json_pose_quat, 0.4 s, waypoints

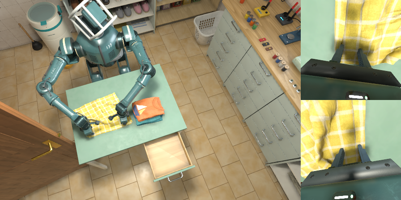R 560 -208 815, 3 5 -100, 99 15 4, 42. L 542 33 815, 3 -6 -100, -100 2 -3, 42. Base. Camera 1015 108 2184, -39 10 -92, 26 97 0
{"right": {"position": [0.560, -0.208, 0.815], "rotation": [0.006, -0.650, -0.759, -0.028], "gripper": 0.042}, "left": {"position": [0.542, 0.033, 0.815], "rotation": [0.010, 0.701, -0.712, 0.034], "gripper": 0.042}, "base": [0.000, 0.000, 0.000]}

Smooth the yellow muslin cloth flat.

{"right": {"position": [0.569, -0.206, 0.813], "rotation": [0.007, -0.650, -0.759, -0.027], "gripper": 0.060}, "left": {"position": [0.551, 0.033, 0.812], "rotation": [0.010, 0.701, -0.712, 0.029], "gripper": 0.060}}
